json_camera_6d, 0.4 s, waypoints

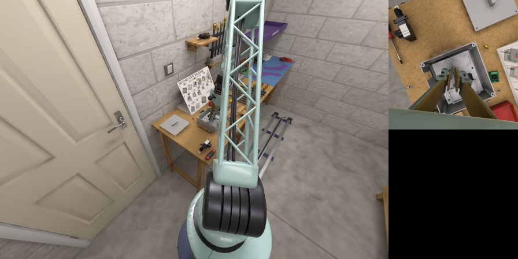R 138 -87 1128, -17 72 68, -36 -68 64, 9. Base. Head -51 47. Camera 1652, 0 -68 -73
{"arm": {"position": [0.138, -0.087, 1.128], "rotation": [-0.919, 0.135, -0.371, -0.357, -0.682, 0.638], "gripper": 0.009}, "base": [0.000, 0.000, 0.000], "head": [-0.883, 0.820]}

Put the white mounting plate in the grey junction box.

{"arm": {"position": [0.138, -0.078, 1.139], "rotation": [-0.919, 0.138, -0.369, -0.358, -0.685, 0.635], "gripper": 0.000}, "base": [0.000, 0.000, 0.000], "head": [-0.883, 0.820]}
